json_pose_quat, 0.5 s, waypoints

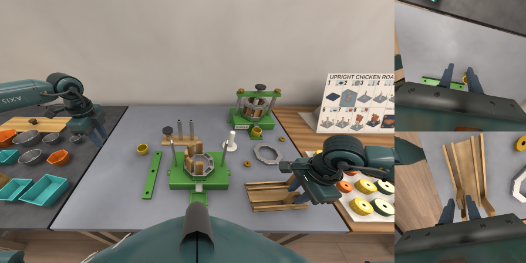R 300 -308 84, 0 0 -100, 100 5 0, 28. L 476 355 151, 0 0 -100, 100 -1 0, 31. Base. Head 0 43. Camera 112 0 530, 73 0 -68, 0 -100 0
{"right": {"position": [0.300, -0.308, 0.084], "rotation": [0.001, 0.688, 0.726, 0.000], "gripper": 0.028}, "left": {"position": [0.476, 0.355, 0.151], "rotation": [0.002, 0.711, 0.703, 0.001], "gripper": 0.031}, "base": [0.000, 0.000, 0.000], "head": [-0.001, 0.750]}

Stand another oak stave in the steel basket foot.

{"right": {"rotation": [0.001, 0.688, 0.726, 0.001], "gripper": 0.000}}
